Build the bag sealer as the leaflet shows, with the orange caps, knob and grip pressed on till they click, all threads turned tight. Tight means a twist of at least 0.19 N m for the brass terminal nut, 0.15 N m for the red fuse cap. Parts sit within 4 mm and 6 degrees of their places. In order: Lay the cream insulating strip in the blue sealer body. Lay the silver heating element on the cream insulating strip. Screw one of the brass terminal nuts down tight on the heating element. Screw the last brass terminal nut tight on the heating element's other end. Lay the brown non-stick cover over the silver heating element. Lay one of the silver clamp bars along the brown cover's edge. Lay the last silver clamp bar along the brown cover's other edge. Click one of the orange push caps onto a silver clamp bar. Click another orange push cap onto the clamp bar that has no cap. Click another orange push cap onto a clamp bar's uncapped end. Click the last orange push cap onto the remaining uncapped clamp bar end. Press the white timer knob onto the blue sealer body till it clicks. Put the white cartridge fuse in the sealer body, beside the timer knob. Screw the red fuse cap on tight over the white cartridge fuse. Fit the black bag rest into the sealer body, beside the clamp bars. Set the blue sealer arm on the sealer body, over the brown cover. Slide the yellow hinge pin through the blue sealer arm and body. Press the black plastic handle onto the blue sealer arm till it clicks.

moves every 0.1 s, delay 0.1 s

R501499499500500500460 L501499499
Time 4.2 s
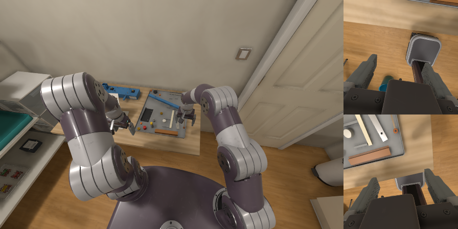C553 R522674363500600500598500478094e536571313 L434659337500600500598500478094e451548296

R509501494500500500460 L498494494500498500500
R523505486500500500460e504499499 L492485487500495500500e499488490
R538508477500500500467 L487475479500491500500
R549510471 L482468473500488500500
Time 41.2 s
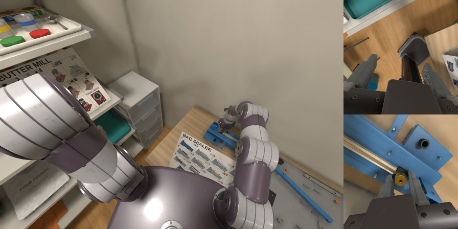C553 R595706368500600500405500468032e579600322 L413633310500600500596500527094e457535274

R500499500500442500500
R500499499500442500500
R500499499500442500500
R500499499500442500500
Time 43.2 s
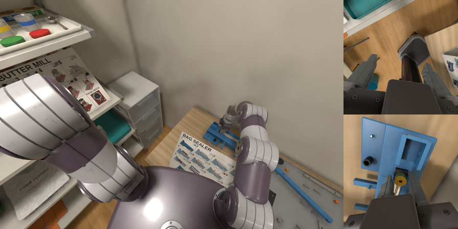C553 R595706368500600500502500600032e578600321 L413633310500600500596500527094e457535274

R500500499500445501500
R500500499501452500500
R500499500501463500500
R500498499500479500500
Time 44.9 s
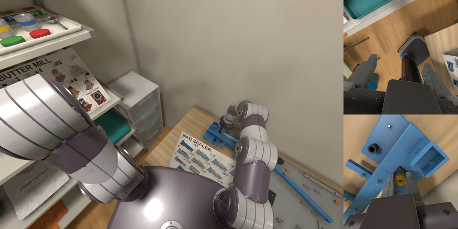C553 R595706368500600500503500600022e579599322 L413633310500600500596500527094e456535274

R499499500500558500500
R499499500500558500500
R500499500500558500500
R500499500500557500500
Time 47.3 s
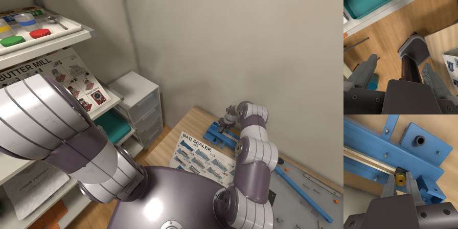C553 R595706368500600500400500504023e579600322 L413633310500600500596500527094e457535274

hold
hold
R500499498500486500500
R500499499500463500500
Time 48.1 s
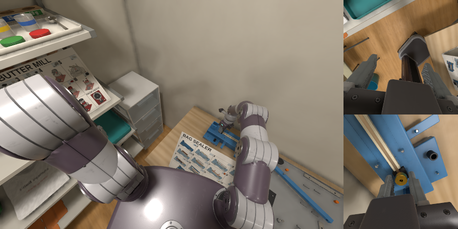C553 R595706368500600500428500431032e579600322 L413633310500600500596500527094e457535274

R500499499500443500500
R500499499500443500500
R500499499500443500500
R500499499500442500500
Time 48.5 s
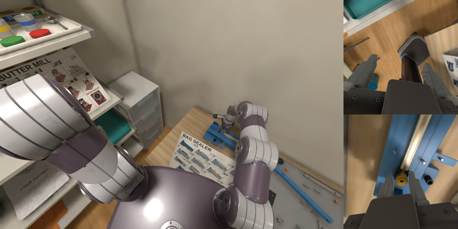C553 R595706368500600500506500400032e579600321 L413633310500600500596500527094e457535274

R500499499500442500500
R500499499500443500500
R500499499500443500500
R500499499500443500500
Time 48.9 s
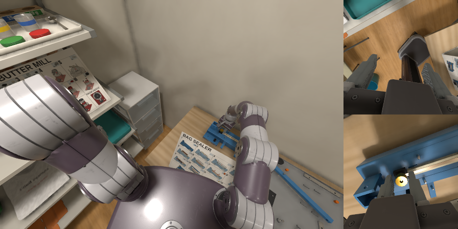C553 R595706368500600500581500441032e579600321 L413633310500600500596500527094e457535274

R500499499500442500500
R500499499500442500500
R500499499500443500500
R500499499500443500500
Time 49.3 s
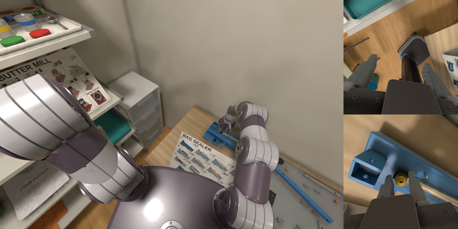C553 R595706368500600500597500524032e579600321 L413633310500600500596500527094e457535274

R500499499500443500500
R500499499500443500500
R500499499500443500500
R500499499500443500500
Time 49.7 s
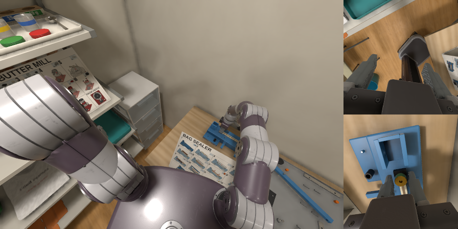C553 R595706368500600500545500589032e579600321 L413633310500600500596500527094e457535274

R500499499500442500500
R500499499501443500500
R500499500501448500500
R500499499500458500500
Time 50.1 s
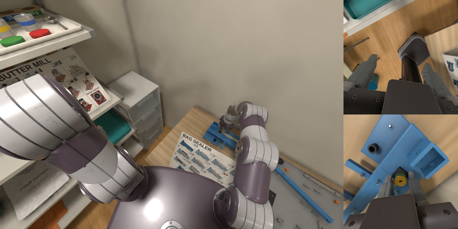C553 R595706368500600500460500592032e579600321 L413633310500600500596500527094e457535274

R500500499500472500500
R500499499500487500500
R500499499
hold
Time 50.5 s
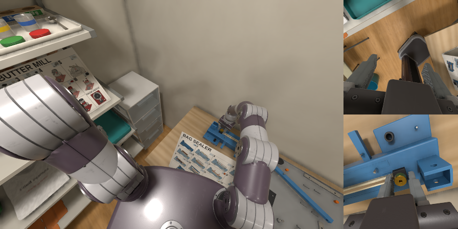C553 R595706368500600500431500573032e579600321 L413633310500600500596500527094e457535274

hold
R500499499501500500468
hold
R500499499
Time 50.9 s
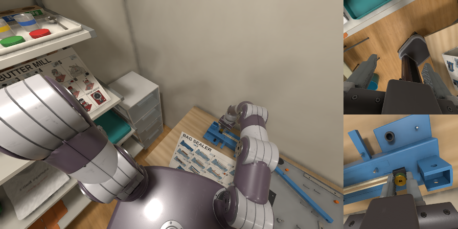C553 R595706367500600500431500573022e579600321 L413633310500600500596500527094e457535274

hold
R499499500500513500500
R499499500500537500500
R499499500500553500500
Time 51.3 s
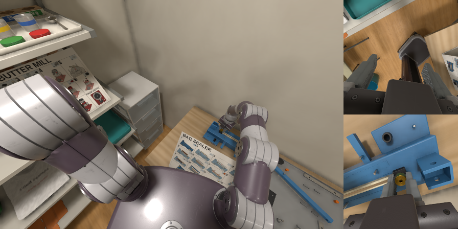C553 R595706368500600500452500588022e578600321 L413633310500600500596500527094e456535274

R499499500500557500500
R499499500500557500500
R499499500500559500500e501498503 Le500501500
R499499500500559500500
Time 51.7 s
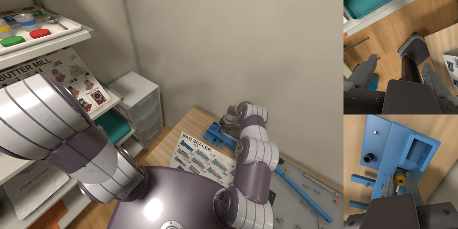C553 R595706368500600500535500594022e579599322 L413633310500600500596500527094e457535274

R499499500500559500500
R499499500500558500500
R499499501500558500500
R500499501500558500500
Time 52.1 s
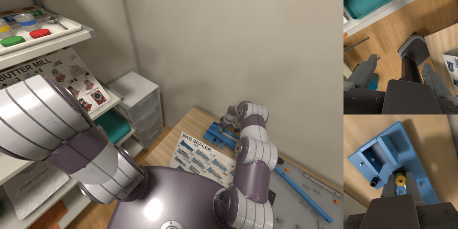C553 R595706367500600500595500533022e579599322 L413633310500600500596500527094e457535274

R500499501500557500500
R500499501500558500500
R500499501501559500500
R500499501501558500500
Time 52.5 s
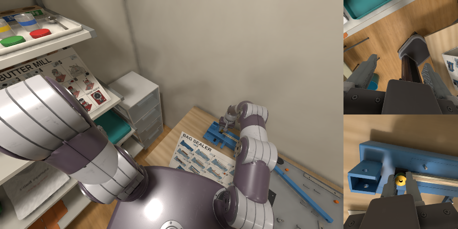C553 R595706367500600499586500449022e579600322 L413633310500600500596500527094e457535274

R500499501501558500500
R500499501500558499500
R500499501500559499500
R500499500501559500500
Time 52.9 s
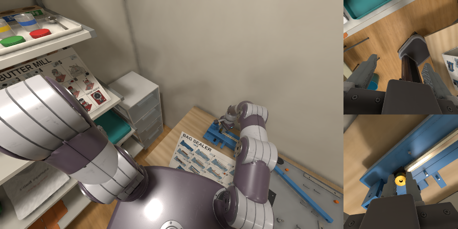C553 R594706368500600499516499401022e579600322 L413633310500600500596500527094e457535274

R500499500501558500500
R500499500500558499500
R500499500500558499500
R500499500501558500500
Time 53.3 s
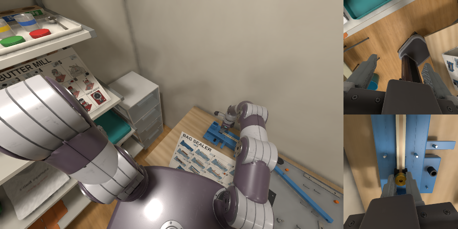C553 R595706368500600499435500424022e579600322 L413633310500600500596500527094e457535274

R500499500501558500500
R500499500500552500500
R500499500500543500500
R500499500500529499500
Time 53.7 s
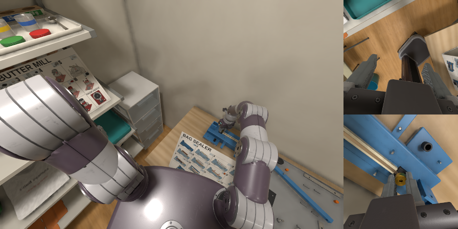C553 R595706368500600500400500492022e579600322 L413633310500600500596500527094e457535274

R500499500500513499500
R500499500500503500510
hold
hold
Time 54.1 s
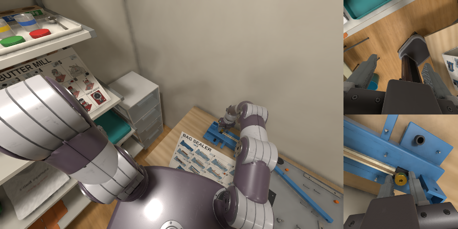C553 R595706368500600500400500504032e579600322 L413633310500600500596500527094e457535274

hold
R500499498501486500500
R500499498501463500500
R500499499500448500500
R500499499500444500500
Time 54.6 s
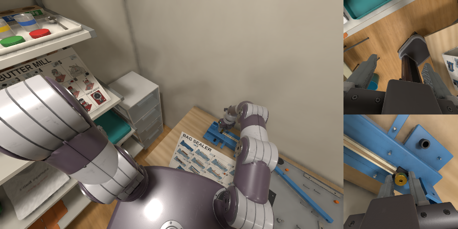C553 R595706368500600500405500468032e579600322 L413633310500600500596500527094e457535274

R500499499500442500500
R500499499500443500500
R500499499500443500500
R500499499500442500500
